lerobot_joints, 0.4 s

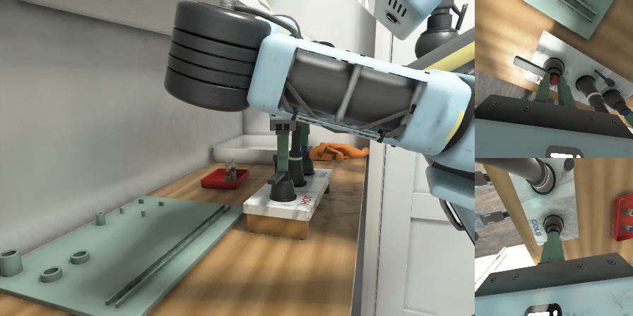R joints 132 32 -79 118 107 -100 -5, 401 -102 146, 0 -1 -100, 100 6 0, 0. L joints 138 32 -87 121 -72 93 -72, 388 100 134, 1 0 -100, 31 -95 0, 16. Torso joints 357. Base. Camera 180 714 287, 44 -87 -21, -90 -44 -3
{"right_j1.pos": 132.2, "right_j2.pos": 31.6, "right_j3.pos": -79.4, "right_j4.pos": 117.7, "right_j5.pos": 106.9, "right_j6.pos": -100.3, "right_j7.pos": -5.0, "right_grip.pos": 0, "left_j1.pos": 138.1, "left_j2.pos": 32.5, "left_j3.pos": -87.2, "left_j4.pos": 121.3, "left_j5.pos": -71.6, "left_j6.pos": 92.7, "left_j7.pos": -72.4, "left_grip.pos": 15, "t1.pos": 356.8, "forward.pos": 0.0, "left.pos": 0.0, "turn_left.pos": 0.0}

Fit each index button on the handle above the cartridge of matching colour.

{"right_j1.pos": 132.6, "right_j2.pos": 31.7, "right_j3.pos": -78.8, "right_j4.pos": 117.3, "right_j5.pos": 107.6, "right_j6.pos": -101.0, "right_j7.pos": -5.2, "right_grip.pos": 29, "left_j1.pos": 138.2, "left_j2.pos": 32.4, "left_j3.pos": -87.2, "left_j4.pos": 121.2, "left_j5.pos": -71.5, "left_j6.pos": 92.9, "left_j7.pos": -72.4, "left_grip.pos": 0, "t1.pos": 357.1, "forward.pos": 0.0, "left.pos": 0.1, "turn_left.pos": 0.0}
